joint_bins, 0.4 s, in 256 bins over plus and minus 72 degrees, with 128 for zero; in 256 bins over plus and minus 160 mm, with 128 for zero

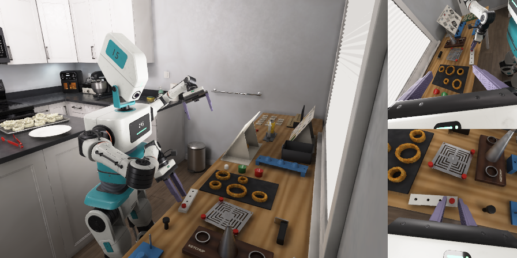R joints 85 28 -101 138 -132 101 118, 380 -103 928, 54 -8 -84, -14 -99 1, 36. L joints 90 98 -55 117 136 -74 123, 372 283 1228, 42 -69 -59, -90 -24 -37, 128. Torso joints 385. Base. Camera 684 -983 1566, -25 91 -32, 96 26 0

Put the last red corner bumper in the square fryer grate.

123 129 122 122 119 122 126 72 128 128 128 128 128 128 128 255 128 128 128 128
